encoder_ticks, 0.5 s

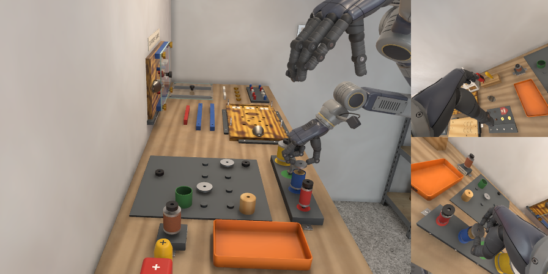R joints 12 -30 -9 129 -8 -63 6, 325 -212 101, 0 0 -100, 98 -18 0, 18, tips 17 23 107, 17 69 108, 6 44 67, -10 42 60, -21 40 54. L joints -59 92 53 97 -74 -97 -33, 506 106 459, 0 0 -100, -100 0 0, 96, tips 15 12 123, 21 -106 124, 4 -106 125, -13 -107 122, -28 -104 102. Torso joints 735. Base. Camera 821 569 574, -24 -88 -41, -97 24 4
2181,1712,1951,3515,1958,1334,2115,18,17,23,107,17,69,108,6,44,67,-10,42,60,-21,40,54,1382,3099,2647,3149,1201,948,1677,96,15,12,123,21,-106,124,4,-106,125,-13,-107,122,-28,-104,102,735,0,0,2048

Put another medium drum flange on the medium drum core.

2180,1699,1961,3480,1964,1383,2112,4,17,26,106,17,65,107,6,44,67,-10,42,59,-21,41,53,1382,3099,2647,3149,1201,948,1678,96,15,12,123,21,-106,124,4,-106,125,-13,-107,122,-28,-104,102,735,0,0,2048
